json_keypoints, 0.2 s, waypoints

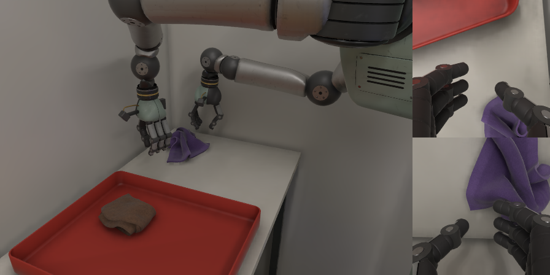R 673 -45 893, 12 2 -99, 81 57 11, 30, tips 0 -25 145, 23 23 147, 0 23 146, -23 23 147. L 616 218 916, -2 0 -100, 100 1 -2, 33, tips 0 27 145, 23 -24 147, 0 -24 146, -23 -24 147. Base. Camera -138 696 1357, 66 -61 -43, -68 -74 0
{"right": {"points": [658.8, -47.1, 1011.6, 653.0, -59.6, 889.7, 693.9, -30.7, 895.3], "thumb": [0.0, -24.8, 145.4], "index": [23.0, 23.2, 146.7], "middle": [0.0, 23.3, 146.4], "ring": [-23.0, 22.7, 146.5]}, "left": {"points": [618.9, 217.8, 1036.5, 642.4, 217.9, 915.9, 589.7, 217.6, 917.1], "thumb": [0.0, 26.6, 144.8], "index": [23.0, -24.4, 146.7], "middle": [0.0, -23.9, 146.5], "ring": [-23.0, -24.4, 146.7]}, "base": [0.0, 0.0, 0.000]}

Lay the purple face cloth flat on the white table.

{"right": {"points": [659.0, -47.5, 1011.5, 653.4, -59.8, 889.6, 694.0, -31.1, 895.1], "thumb": [0.0, -24.7, 145.4], "index": [23.0, 23.1, 147.0], "middle": [0.0, 23.4, 146.4], "ring": [-23.0, 22.4, 146.6]}, "left": {"points": [641.7, 172.5, 1029.2, 661.9, 169.9, 908.7, 615.6, 177.8, 909.9], "thumb": [0.0, 21.6, 143.8], "index": [23.0, -22.4, 145.7], "middle": [0.0, -21.9, 145.5], "ring": [-23.0, -22.4, 145.7]}, "base": [0.0, -0.1, 0.000]}
